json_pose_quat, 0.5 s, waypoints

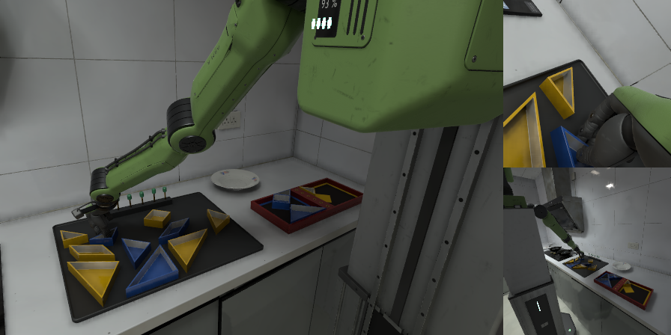R 352 -624 26, -19 -6 -98, 42 -91 -3, 0, tips 15 40 124, 24 53 126, 6 55 125, -10 41 57. Base. Camera 319 233 550, -41 -84 -36, -91 42 6
{"arm": {"position": [0.352, -0.624, 0.026], "rotation": [0.007, 0.971, 0.215, -0.101], "gripper": 0.000, "thumb": [0.015, 0.040, 0.124], "index": [0.024, 0.053, 0.126], "middle": [0.006, 0.055, 0.125], "ring": [-0.010, 0.041, 0.057]}, "base": [0.000, 0.000, 0.000]}

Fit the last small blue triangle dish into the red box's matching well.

{"arm": {"position": [0.352, -0.624, 0.037], "rotation": [0.016, 0.971, 0.213, -0.102], "thumb": [0.016, 0.052, 0.120], "index": [0.022, 0.047, 0.123], "middle": [0.006, 0.050, 0.123], "ring": [-0.010, 0.043, 0.056]}}
